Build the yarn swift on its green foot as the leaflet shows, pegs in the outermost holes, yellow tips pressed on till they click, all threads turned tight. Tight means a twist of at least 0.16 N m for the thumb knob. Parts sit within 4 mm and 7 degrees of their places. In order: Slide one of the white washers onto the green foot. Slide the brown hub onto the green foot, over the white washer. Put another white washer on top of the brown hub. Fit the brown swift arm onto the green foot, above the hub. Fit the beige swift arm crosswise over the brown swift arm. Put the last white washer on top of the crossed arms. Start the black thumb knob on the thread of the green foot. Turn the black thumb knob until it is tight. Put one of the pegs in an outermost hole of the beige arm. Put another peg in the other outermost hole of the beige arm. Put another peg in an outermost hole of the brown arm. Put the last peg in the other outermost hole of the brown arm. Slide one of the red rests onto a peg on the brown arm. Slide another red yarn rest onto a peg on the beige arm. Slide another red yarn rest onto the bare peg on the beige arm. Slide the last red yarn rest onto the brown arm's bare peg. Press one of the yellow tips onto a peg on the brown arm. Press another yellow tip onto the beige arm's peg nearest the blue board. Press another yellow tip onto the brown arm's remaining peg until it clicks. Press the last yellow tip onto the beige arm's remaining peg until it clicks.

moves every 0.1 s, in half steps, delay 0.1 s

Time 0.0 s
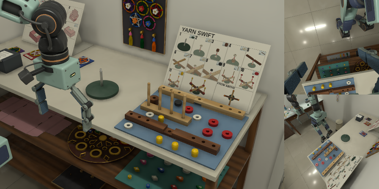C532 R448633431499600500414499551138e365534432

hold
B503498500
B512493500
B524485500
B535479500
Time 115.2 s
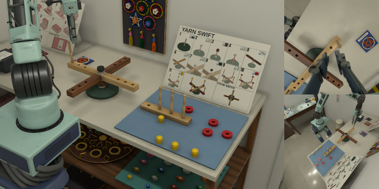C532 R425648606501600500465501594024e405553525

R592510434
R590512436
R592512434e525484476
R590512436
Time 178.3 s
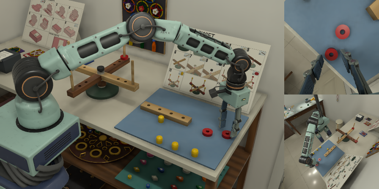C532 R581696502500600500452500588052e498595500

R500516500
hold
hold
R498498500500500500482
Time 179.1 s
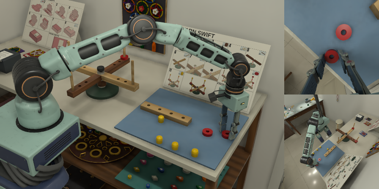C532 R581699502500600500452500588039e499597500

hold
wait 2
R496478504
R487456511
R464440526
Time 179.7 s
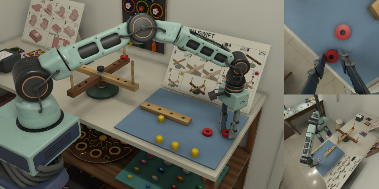C532 R580696503500600500452500588039e498596500

R443440542e450426539
R431440551e441424542
R427446553e438432538
R425450555e436436532
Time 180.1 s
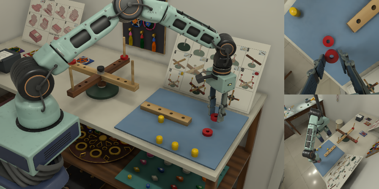C532 R568683512501600500452500588039e488580507

R423452555e436442528
R423452555
R425454555
R424454557
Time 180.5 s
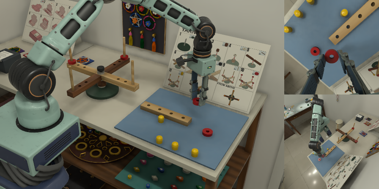C532 R551672523501600500452500588039e474566513

R424454557
R424454557
R424454557
R423454555
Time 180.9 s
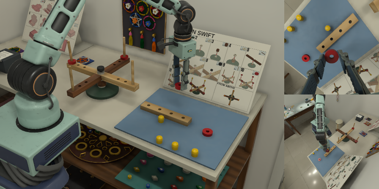C532 R534663536501600500452501588039e459556515

R425454555
R424454557
R424454557
R423456555e445478492
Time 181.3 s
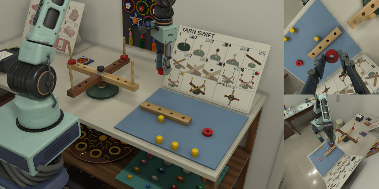C532 R518652547501600499452501588039e446549514

R424456557502500502500e449480491
R424458557
R427462555
R443482542
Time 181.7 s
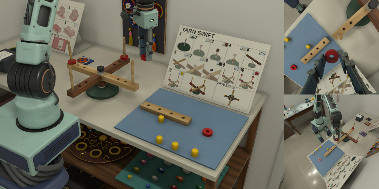C532 R501643559500600500452500588039e435544511

R462498529
R481504515
hold
hold
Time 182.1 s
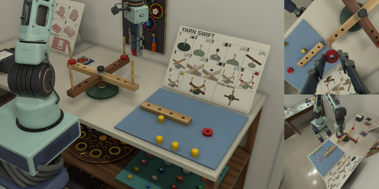C532 R494642565500600500452500588039e431543511

hold
hold
hold
R498504498
R496506496
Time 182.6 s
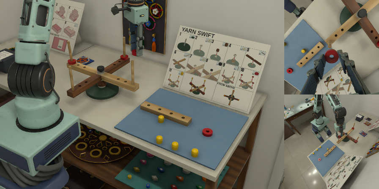C532 R494642565500600500452500588039e431543511

R494508496
R494508496
R494508496
R494506496
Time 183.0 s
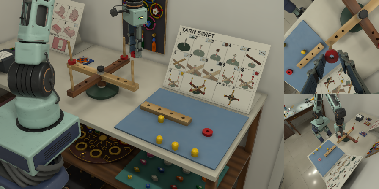C532 R493644564500600500452500588039e430543510

R494506498
R496508498
R496508496
R494508496
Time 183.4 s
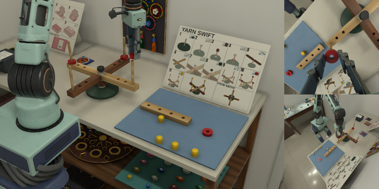C532 R492645563500600500452500588039e430543510

R494506496
R494508496
R494508496
R494508498
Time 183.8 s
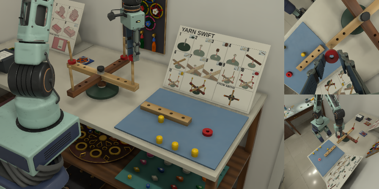C532 R490647562500600500452500588039e430542510

R496508498
R498510500
R500510500
R502510500
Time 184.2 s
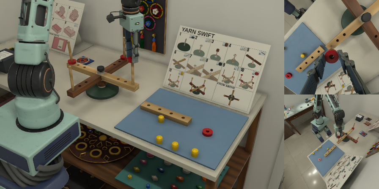C532 R489649562500600500452500588039e429542510

R502510500
R500510500
R498510500
R500510500
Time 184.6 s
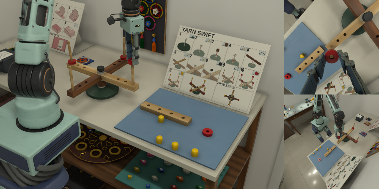C532 R490651562500600500452500588039e430543511

R500510500
R500508500
R500506500
hold
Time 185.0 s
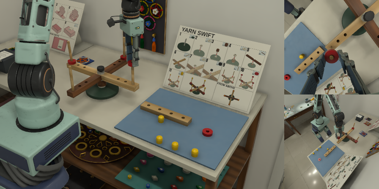C532 R490653562500600500452500588039e430543511

hold
hold
R500524500
R500550500
R500570500
